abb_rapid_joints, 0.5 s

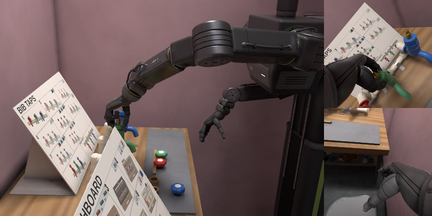R joints -54 2 10 136 24 -55 30, 208 -198 -25, -3 54 -84, 84 -44 -31, 81, tips 13 -10 103, 18 89 104, 3 90 105, -11 90 102, -24 88 86. L joints 99 21 -121 88 63 -40 66, 599 41 141, -1 1 -100, -94 35 1, 24, tips 12 -20 104, 20 -56 105, 6 -55 105, -8 -33 51, -18 -33 46. Torso joints 759. Camera 573 1100 570, -10 -94 -33, -99 10 3
T_ROB_R: MoveAbsJ [-54.0,2.4,9.9,135.8,24.1,-54.8,30.3], vmax, fine, tool0;
T_ROB_R: g_MoveTo 80.6;
T_ROB_R: Set_thumb [12.6,-10.4,103.3];
T_ROB_R: Set_index [17.7,89.0,104.3];
T_ROB_R: Set_middle [3.3,89.6,105.3];
T_ROB_R: Set_ring [-10.5,89.9,102.2];
T_ROB_R: Set_little [-23.7,87.8,85.8];
T_ROB_L: MoveAbsJ [98.9,21.5,-121.4,88.0,62.7,-40.4,65.6], vmax, fine, tool0;
T_ROB_L: g_MoveTo 23.6;
T_ROB_L: Set_thumb [12.2,-19.6,104.3];
T_ROB_L: Set_index [19.5,-56.2,105.3];
T_ROB_L: Set_middle [5.7,-55.3,105.3];
T_ROB_L: Set_ring [-7.8,-33.3,50.5];
T_ROB_L: Set_little [-17.7,-33.4,45.7];
Set_torso [758.8];

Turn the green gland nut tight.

T_ROB_R: MoveAbsJ [-54.1,2.4,9.9,135.7,24.2,-54.6,30.2], vmax, fine, tool0;
T_ROB_L: MoveAbsJ [87.5,26.6,-105.1,75.2,105.3,-38.3,-21.8], vmax, fine, tool0;
T_ROB_L: g_MoveTo 8.7;
T_ROB_L: Set_thumb [13.2,-36.5,99.9];
T_ROB_L: Set_index [18.3,-46.1,102.4];
T_ROB_L: Set_middle [4.8,-45.5,101.3];
T_ROB_L: Set_ring [-8.8,-34.4,47.6];
T_ROB_L: Set_little [-17.6,-34.3,43.6];
